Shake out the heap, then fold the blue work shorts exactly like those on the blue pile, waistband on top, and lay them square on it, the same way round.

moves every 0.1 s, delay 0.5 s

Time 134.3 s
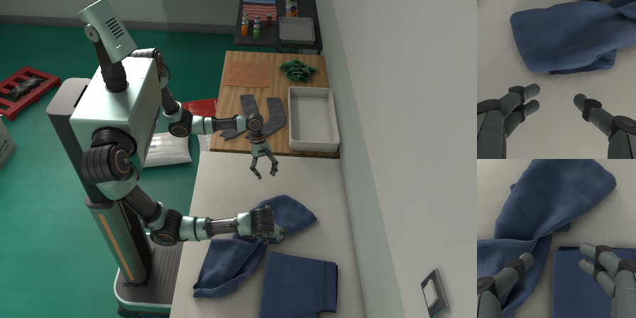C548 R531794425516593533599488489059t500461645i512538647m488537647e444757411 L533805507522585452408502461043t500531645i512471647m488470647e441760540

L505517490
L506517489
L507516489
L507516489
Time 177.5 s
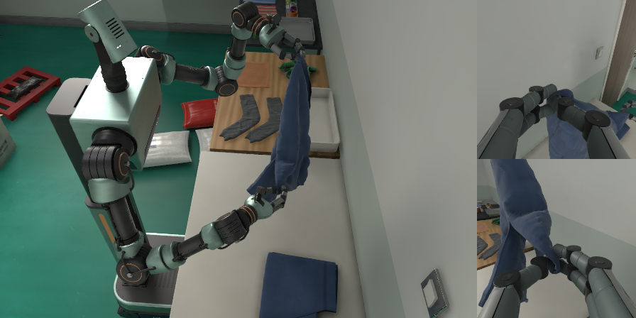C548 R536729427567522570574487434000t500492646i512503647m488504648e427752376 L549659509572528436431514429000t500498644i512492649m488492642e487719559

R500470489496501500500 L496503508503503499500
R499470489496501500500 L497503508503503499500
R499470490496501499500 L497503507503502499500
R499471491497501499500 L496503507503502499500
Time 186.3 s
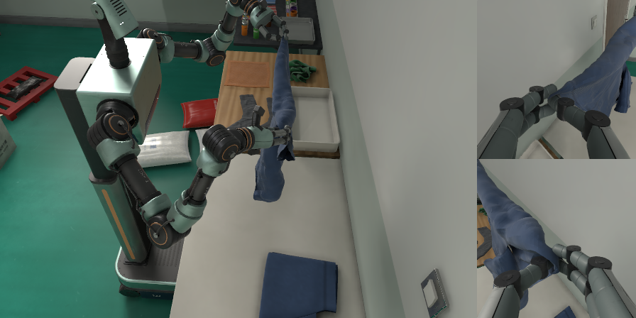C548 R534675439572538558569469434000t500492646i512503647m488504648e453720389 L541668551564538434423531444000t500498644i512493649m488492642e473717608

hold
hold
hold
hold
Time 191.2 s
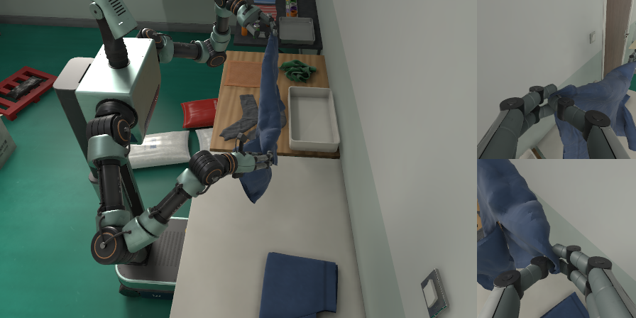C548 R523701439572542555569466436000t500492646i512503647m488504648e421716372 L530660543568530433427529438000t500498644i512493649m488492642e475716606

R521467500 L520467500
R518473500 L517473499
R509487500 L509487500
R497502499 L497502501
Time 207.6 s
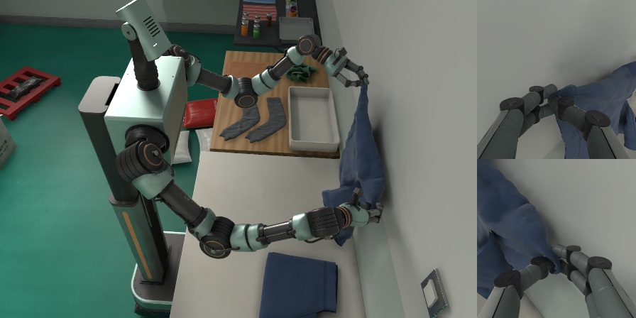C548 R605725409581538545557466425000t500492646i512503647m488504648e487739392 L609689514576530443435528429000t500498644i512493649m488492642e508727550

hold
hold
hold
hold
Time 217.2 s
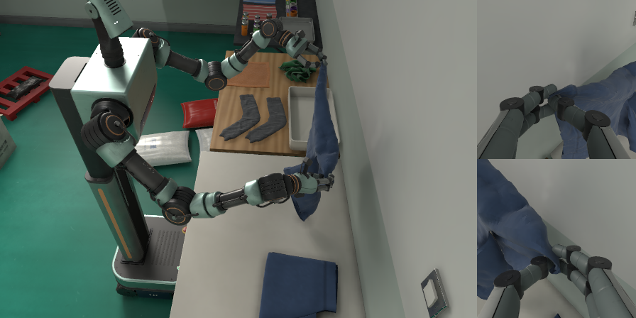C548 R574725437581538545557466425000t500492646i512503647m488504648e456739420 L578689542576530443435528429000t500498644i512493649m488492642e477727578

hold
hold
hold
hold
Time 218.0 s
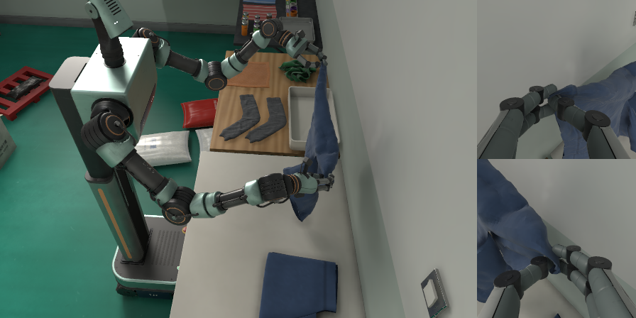C548 R574725437581538545557466425000t500492646i512503647m488504648e456739420 L578689542576530443435528429000t500498644i512493649m488492642e477727578

hold
hold
hold
hold
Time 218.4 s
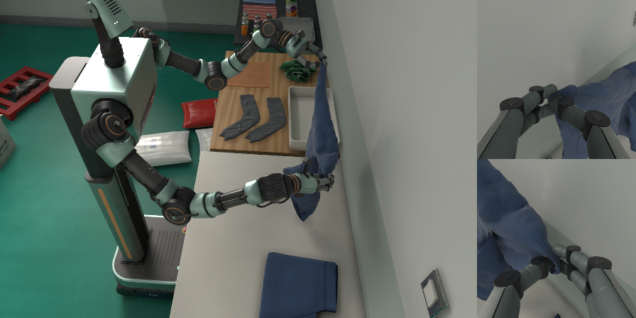C548 R574725437581538545557466425000t500492646i512503647m488504648e456739420 L578689542576530443435528429000t500498644i512493649m488492642e477727578

hold
hold
hold
hold
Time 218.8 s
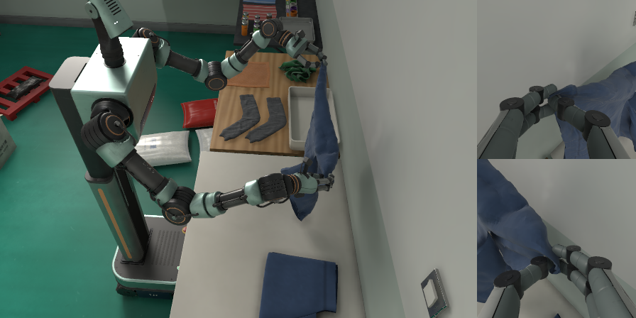C548 R574725437581538545557466425000t500492646i512503647m488504648e456739420 L578689542576530443435528429000t500498644i512493649m488492642e477727578

hold
hold
hold
hold
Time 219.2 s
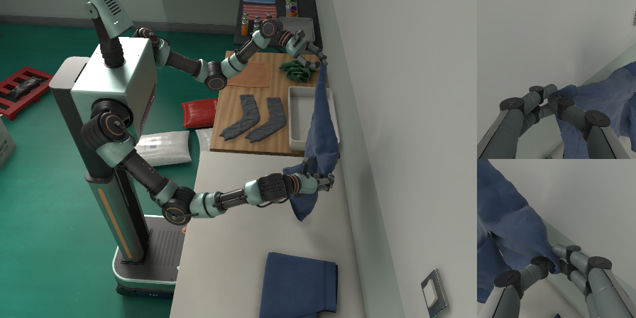C548 R574725437581538545557466425000t500492646i512503647m488504648e456739420 L578689542576530443435528429000t500498644i512493649m488492642e477727578

hold
R501498496 L502498496
R505498491500501500500 L505498491500499500500
R507498487500502500500 L507498488500498500500
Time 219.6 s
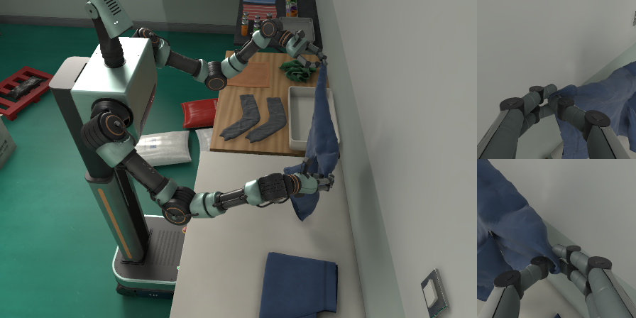C548 R574725437581538545557466425000t500492646i512503647m488504648e456739420 L578689542576530443435528429000t500498644i512493649m488492642e477727578

R508498486 L508498486
R508498486500501500500 L509497486500499499500
R509497486500502499500 L509497486500498499500
R509497486 L509498485
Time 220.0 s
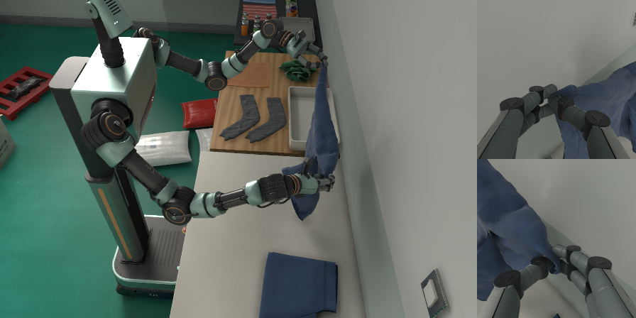C548 R575725436581538545557466425000t500492646i512503647m488504648e456738420 L579689541576530443436528429000t500498644i512493649m488492642e477727577

R510497484500502500500 L510498484500498500500
R511497483500502500500 L512497483500498500500
R511497483500502500500 L512498483499498500500
R511498483500502500500 L511497483499498499500
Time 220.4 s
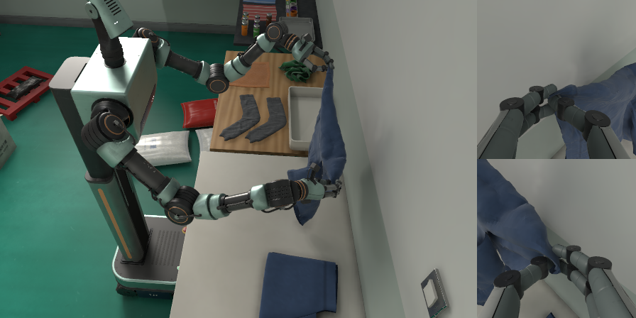C548 R579725430582538543556467424000t500492646i512503647m488504648e458735418 L584688535578530445437528428000t500498644i512493649m488492642e479725571

R510498484499502500500 L510498484500498499500
R510497485499502500500 L510497485500498500500
R509496486500502500500 L510497486500498500500
R508497487500502499500 L508497488500498500500
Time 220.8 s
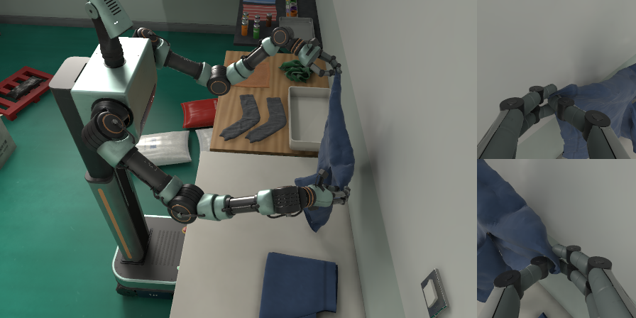C548 R584724423583538541554467423000t500492646i512503647m488504648e462730416 L589688528579530447439528426000t500498644i512493649m488492642e482722563

R507497488500502499500 L508498488
R506498489500502500500 L507498490499498499500
R506497491 L506497491
R503498495 L502498495
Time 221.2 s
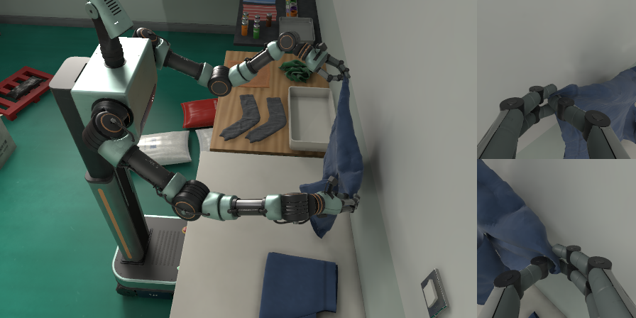C548 R590724416584538539552466421000t500492646i512503647m488504648e466723415 L595688521580530449441528424000t500498644i512493649m488492642e483718557

R499498499
L498499502500500500500
L498498502
hold
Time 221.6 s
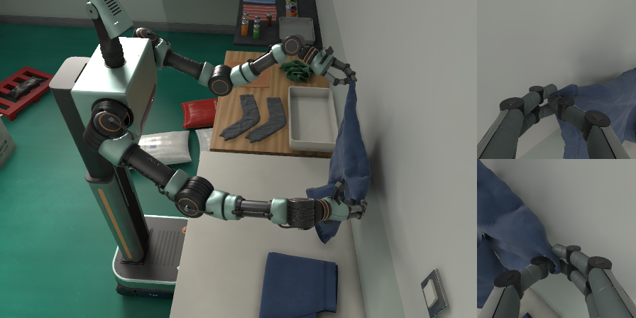C548 R594724410585538537550466420000t500492646i512503647m488504648e469718414 L599688515582530451443528423000t500498644i512493649m488492642e485714552

hold
hold
R497498502 L497498502
R497498503 L497498503
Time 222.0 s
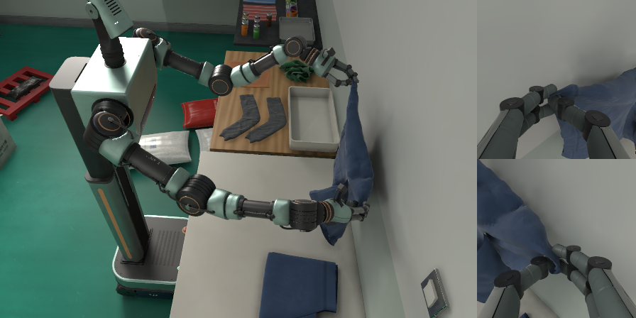C548 R595724409585538537550466420000t500492646i512503647m488504648e470715413 L600688514582530451443528423000t500498644i512493649m488492642e485713551

hold
hold
hold
hold
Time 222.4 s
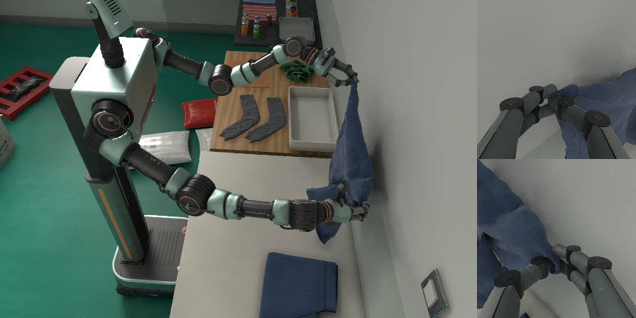C548 R595724409585538537550466420000t500492646i512503647m488504648e470715413 L600688514582530451443528423000t500498644i512493649m488492642e485713551

hold
hold
hold
hold
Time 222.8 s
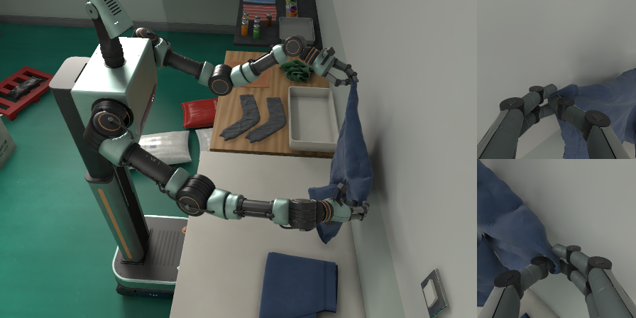C548 R595724410585538537550466420000t500492646i512503647m488504648e470716414 L600688515582530451443528423000t500498644i512493649m488492642e485713552

hold
hold
hold
R495506507499500500500 L496507507501500500500
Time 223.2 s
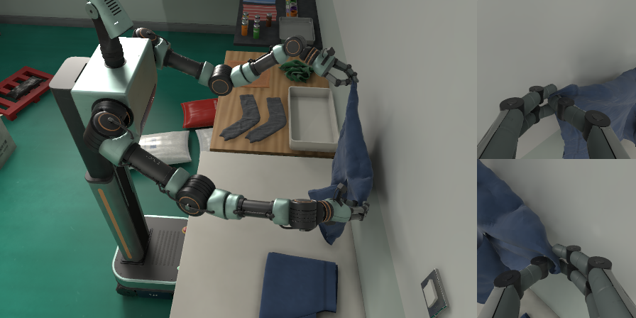C548 R595724410585538537550466420000t500492646i512503647m488504648e470716414 L600688515582530451443528423000t500498644i512493649m488492642e485713552

R493514513498499501500 L493516512502501501500
R492518515498498501500 L492520515503501501500
R492516514498498501500 L492519516503501501500
R491518514498499501500 L490520515503502501500
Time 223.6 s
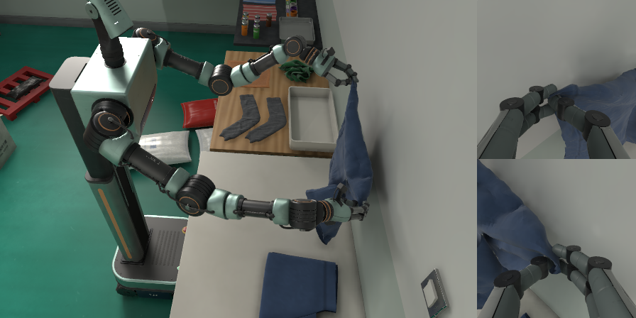C548 R595724410585538537550466420000t500492646i512503647m488504648e470716414 L600688515582530451443528423000t500498644i512493649m488492642e485713552

R490517514497499501500 L490519514502502501500
R489517513497498501500 L489518514502502501500
R488516512498498501500 L488518513503501501500
R487516512498498501500 L487519513503501501500
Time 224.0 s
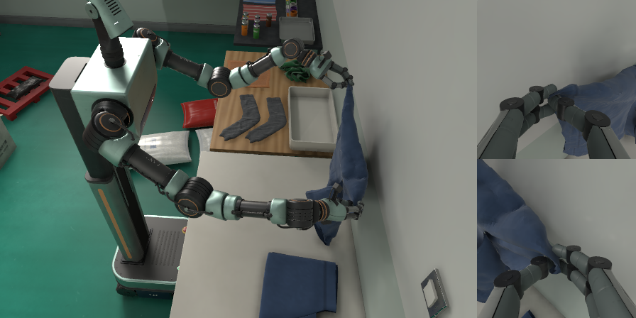C548 R593730414584540537551465422000t500492646i512503647m488504648e468720415 L598695519581533451442530424000t500498644i512493649m488492642e483717554

R487515512497498501500 L486519513503502501500
R486514511497498501500 L486517512504502502500
R485514511497497502500 L485518512504503502500
R483513510497497502500 L483517512504503502500
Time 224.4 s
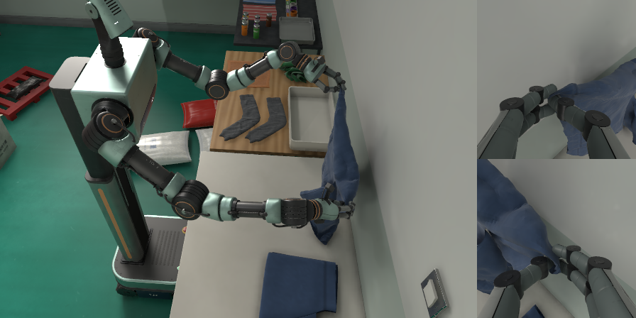C548 R589738420582543537554463424000t500492646i512503647m488504648e465727417 L594704525579536450439532427000t500498644i512493649m488492642e480723558

R481513509496496502500 L480517513505503502500
R478514510496496503500 L478517512505504502500
R476513510495496503500 L476517513505504502500
R474512510495496503500 L474517513505504502500
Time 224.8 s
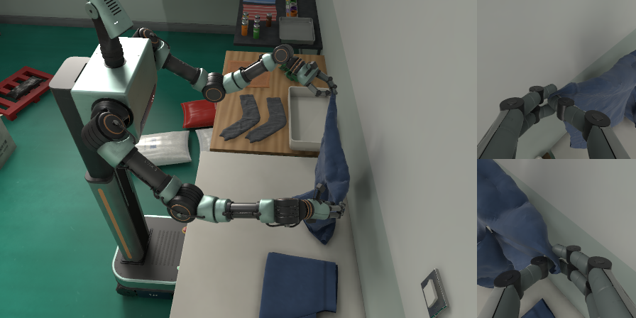C548 R584746425580546538557461427000t500492646i512503647m488504648e460733419 L589712530577541450437534431000t500498644i512493649m488492642e476730562

R473512510496495503500 L472518513506505502500
R471513510496495503500 L470518512506505502500
R470513509495495503500 L469517511506504502500
R469512508495495504500 L469517510506504502500
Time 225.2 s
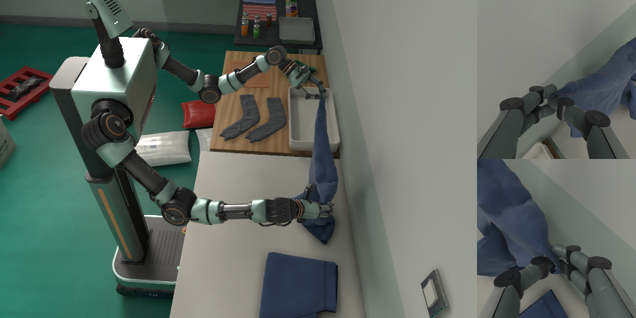C548 R576752429576551539562459433000t500492646i512503647m488504648e455739419 L581721535573547450432537436000t500497643i512493649m488492642e472736567

R468513506495495504500 L468519509506505503500
R469514505495495503500 L468519506505505503500
R469514503495495503500 L468519504505504503500
R469513502496496504500 L467519502505503503500
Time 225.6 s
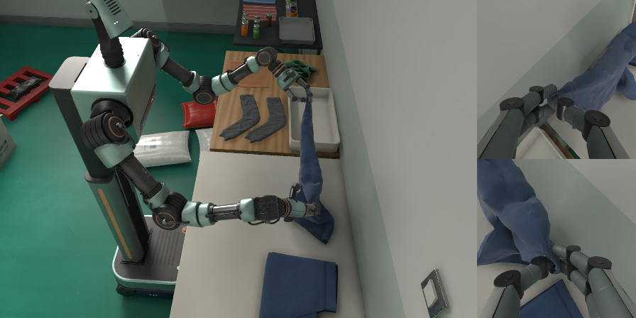C548 R564759433571557541568457440000t500492646i512503647m488504648e447745419 L569729540568553449427540444000t500497643i512493649m488492642e464742573

R468513501496497504500 L467519502505503504500
R466514499496497504500 L465519501504503504500
R466514498496497503500 L464518500504503504500
R466513498496497503500 L464519500504503504500
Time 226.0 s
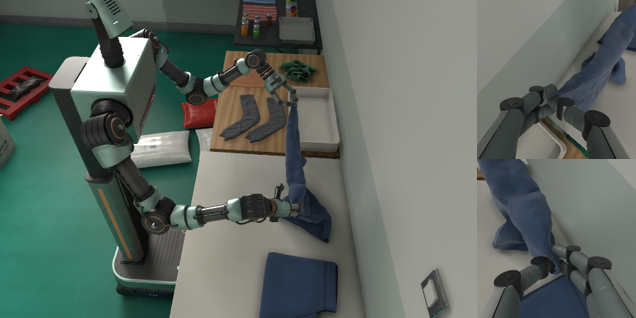C548 R551765435566564541574456449000t500492646i512503647m488504648e438751418 L555738543563560450422541453000t500497643i512492649m488492642e455748579

R465513498496496504500 L464518500504503504500
R465513498495496504500 L464519500505503504500
R465513497495497503500 L464519500505503504500
R467513497496497503500 L465519499504503504500
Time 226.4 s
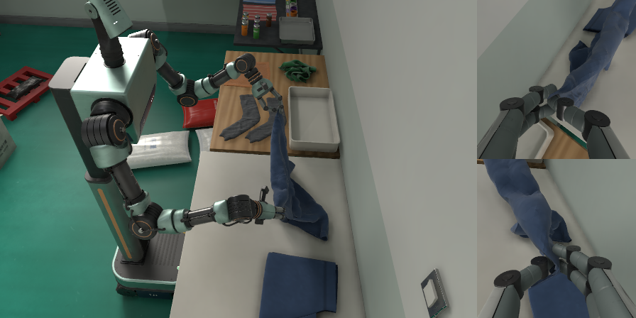C548 R537771435560570539579458455000t500492646i512503647m488504648e427754415 L541747543557566452418540459000t500497643i512492649m488492642e445753582

R467513497496497504500 L465519499504503504500
R467513497496497504500 L465520499504503504500
R468514496496497504500 L466521499504503504500
R469515497496496503500 L468521499504503504500
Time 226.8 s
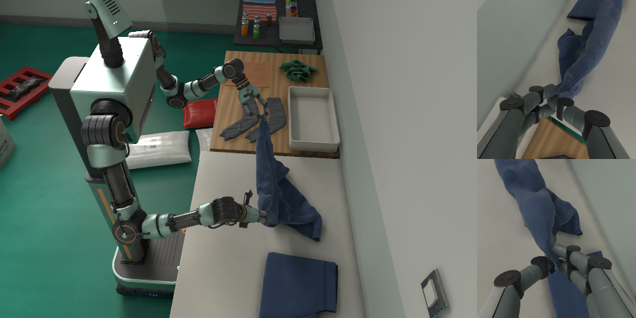C548 R523778434555575537583459462000t500492646i512503647m488504648e415755411 L526755543551573454414538465000t500497643i512492649m488492642e433757584

R471515497496496503500 L470521499504503504500
R473514498496497503500 L472521500504502504500
R473515498495496504500 L473522500503502504500
R475515498495495504500 L474523500502502504500
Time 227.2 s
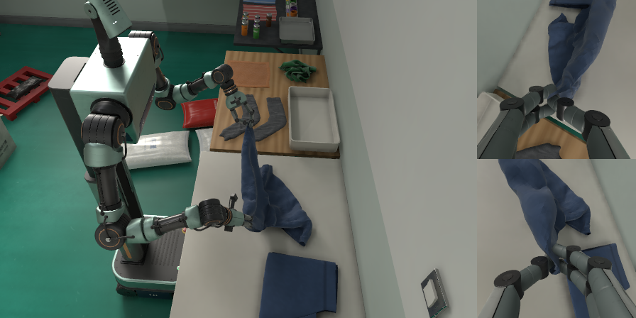C548 R509784432549580535586461468000t500492646i512503647m488504648e403753405 L511764542545578457411535471000t500497643i512492649m488492642e420760584

R475516499496495504500 L474524500502502504500
R476516499496496503500 L475524500502501504500
R476516498496496503500 L476524499502501504500
R477516498496496503500 L477525499502501504500
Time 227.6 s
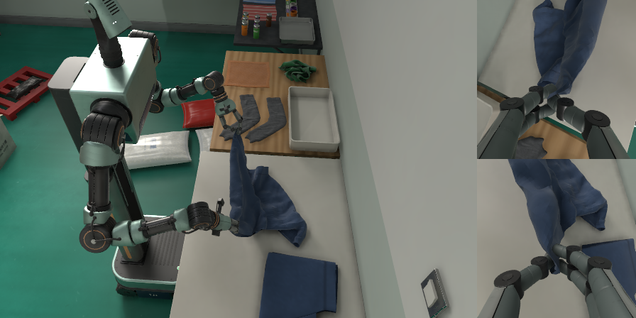C548 R497791431544584532589463475000t500492646i512503647m488504648e394750401 L498774542539583460408531476000t500497643i512492649m488492642e408761580

R479515499496496503500 L479524499501501503500
R480515499496496504500 L479524500501501503500
R480515499496496504500 L480523500502502503500
R481515499496496503500 L481523500502502504500
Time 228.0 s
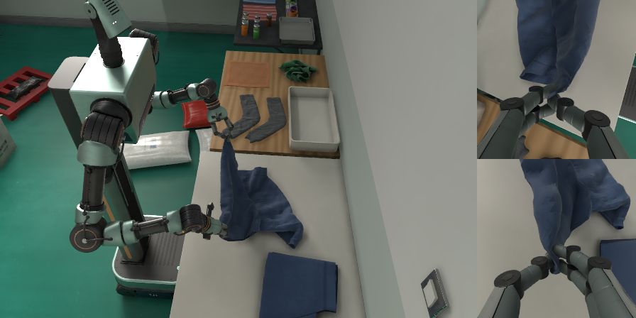C548 R486798430537588529593466483000t500492646i512503647m488504648e387748400 L488785541533586461406526479000t500497643i512492649m488492642e396761576

R482515499496496503500 L482523500502501504500
R483515499496496503500 L482522500502501503500
R484514499496497503500 L483522500501501503500
R485514499496497502500 L484522500501501503500
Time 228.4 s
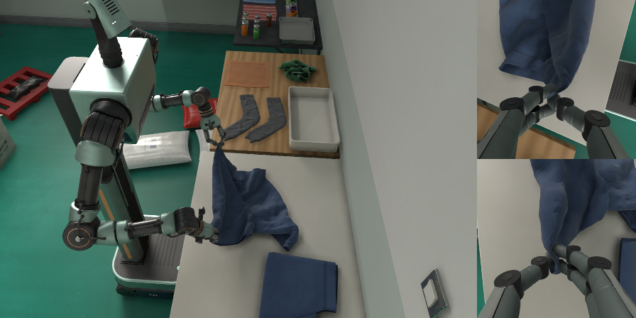C548 R477806429531592526595470491000t500492646i512503647m488504648e381747402 L479796541528588462404522481000t500497643i512492649m488492642e386759572

R485514500497496502500 L485521500501501503500
R486513500498497502500 L485521500501501502500
R487513499498498502500 L486520500501500501500
R487514499 L486521500501500501500
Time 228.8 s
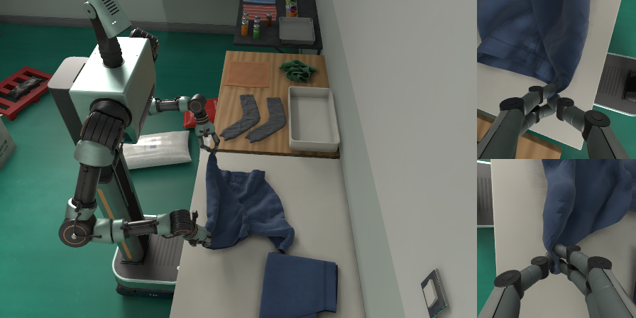C548 R470812428526594522597474498000t500492646i512503647m488504648e377747405 L471806540523591464403518484000t500497643i512492649m488492642e380757568

R488513499 L487520501
R488513499 L488520501
R489513499 L489519501
R494508500 L493512501
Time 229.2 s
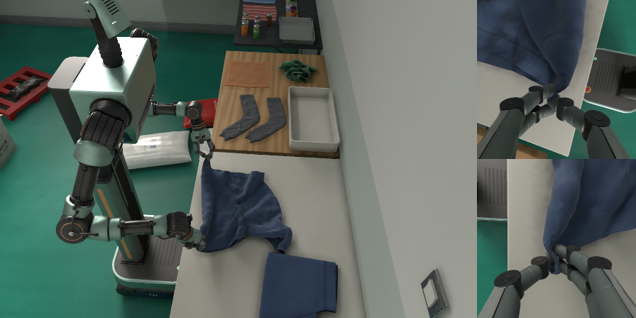C548 R464819428522596519597477503000t500492646i512503647m488504648e374748408 L465815540519592465402514485000t500497643i512492650m488492642e375755566

hold
hold
L500500500
hold
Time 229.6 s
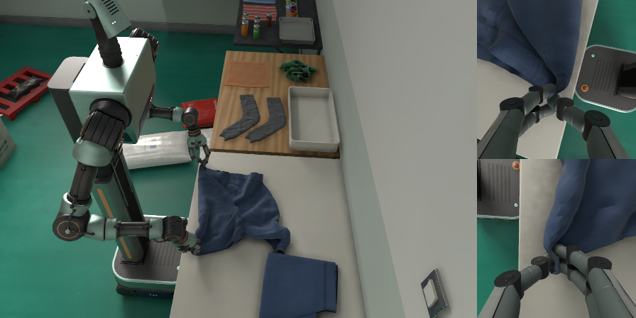C548 R459825427521596519597478504000t500492646i512503647m488504648e370747410 L459824540518592466402514485000t500497643i512492650m488492642e372753565

hold
R500499500
R501500499
hold
R501500500
hold
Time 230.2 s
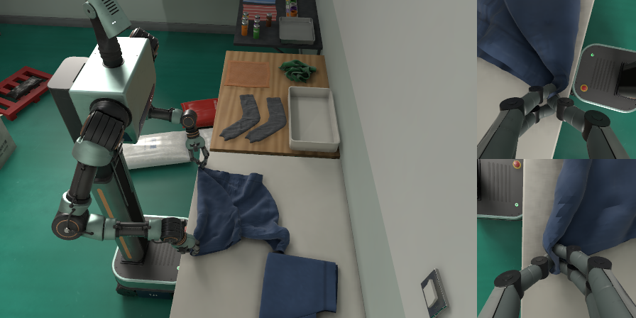C548 R458826427521596519597478504000t500492646i512503647m488504648e369747411 L458826540518592466402514485000t500497643i512492650m488492642e371752565

hold
hold
hold
hold
hold
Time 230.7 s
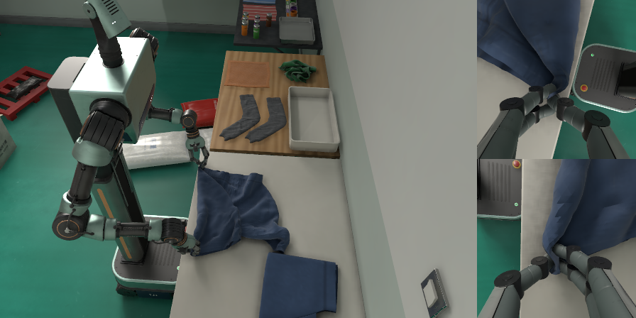C548 R458827427521596519597478504000t500492646i512503647m488504648e370748411 L458826540518592466402514485000t500497643i512492650m488492642e371752565

Rt500526483i500481488m500477486 L500500500t500481486i500528485m500505498
Rt500510493i500496496m500494494 Lt500499496i500511492m500498501
Rt500491499i500513499m500511498 Lt500519501i500493496m500489504
Rt500485500i500518500m500516499 Lt500520502i500487497m500487504
Rt500483501i500519501m500518500 Lt500527504i500485498m500489504
Rt500490501i500512501m500512501 Li500489500
Rt500497500i500504500m500504500 Lt500507501i500496501
Li500500501
Rt500501500i500499500m500499500 Lt500498500
Lt500498500
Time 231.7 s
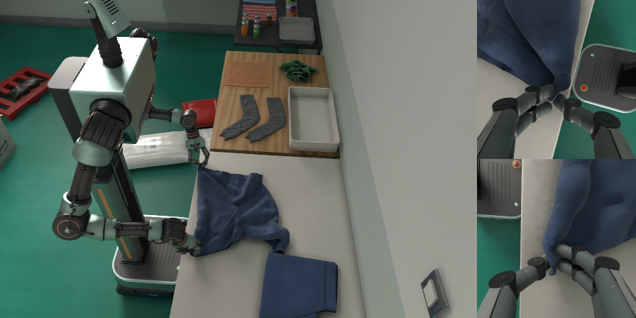C548 R458827427521596519597478504007t500487644i512511645m488511646e370748411 L458826540518592466402514485006t500509643i512488646m488485645e371753565

hold
hold
hold
hold
L501500500
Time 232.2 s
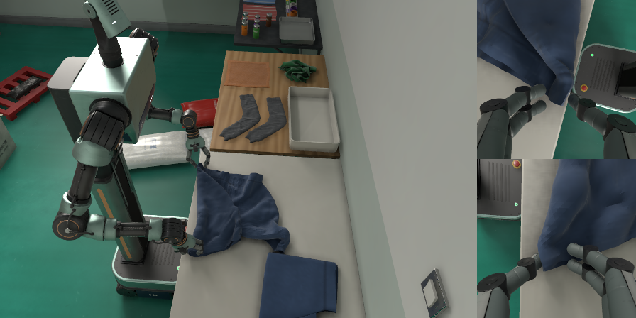C548 R458827427521596519597478504027t500478645i512522646m488521646e370748411 L458826540518592466402514485026t500523645i512479647m488479647e371753565

L502501500
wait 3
R498491495 L499490505
R496482490 L498482509
R496478488 L498478511
R498479490 L498480510
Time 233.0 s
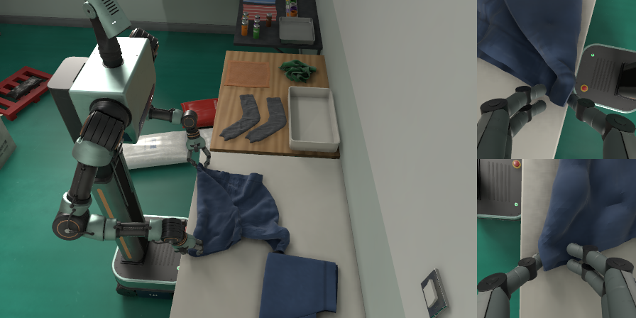C548 R458827427521596519597478504026t500478645i512521646m488521646e370748411 L459827540518592466402514485026t500522645i512479647m488479647e372753564

R499480494 L499481509500501500500
R500482498 L501484508
R502483500500501501500 L502485508502502501500
R504483502500502502500 L503486507503503501500
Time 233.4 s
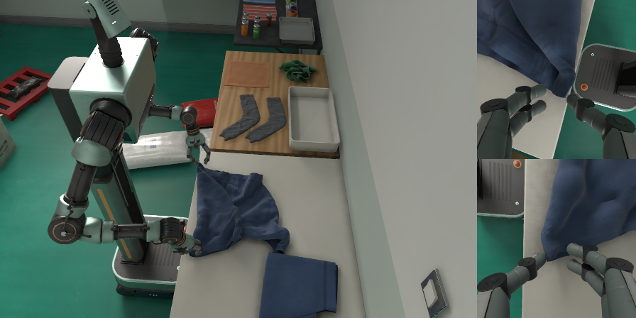C548 R457822424521596519597478504026t500478645i512521646m488521646e369744405 L458822542518592466402514485026t500522645i512479647m488479647e371752567

R508483504500502502500 L505487506503503500500
R511482506500502502500 L507487505503503500500
R515482508500503502500 L509487505504503501500
R519483510500503502500 L511487505504503501500
